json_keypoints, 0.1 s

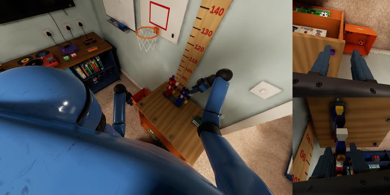R 646 -70 996, 6 39 -92, -99 13 -1, 36. L 390 352 854, 17 -7 -98, 37 93 0, 44. Base. Camera 92 33 1593, 47 25 -85, 47 -88 0
{"right": {"points": [637.9, -117.9, 1105.5, 673.4, -74.2, 995.8, 617.6, -66.7, 995.2]}, "left": {"points": [369.6, 359.8, 972.3, 401.5, 381.3, 854.2, 378.3, 322.2, 854.3]}, "base": [0.0, 0.0, 0.000]}

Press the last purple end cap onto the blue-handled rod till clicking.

{"right": {"points": [599.4, -150.3, 1092.7, 641.0, -112.0, 983.2, 586.3, -98.6, 981.6]}, "left": {"points": [409.8, 337.0, 954.1, 443.3, 360.1, 836.3, 419.1, 297.4, 836.3]}, "base": [0.0, -0.1, 0.000]}
